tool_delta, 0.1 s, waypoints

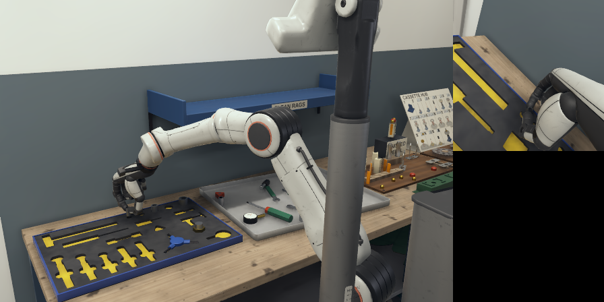R -317 579 1242, -3 100 5, -72 -6 69, 0, tips 24 51 154, 26 82 156, 9 63 90, -14 60 80, -31 60 72. Base. Camera 1436, 0 29 96, 100 1 0

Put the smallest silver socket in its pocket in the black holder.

R499500501500501500499t501506498i501494497m500500500r500500500l501499501 B500500500
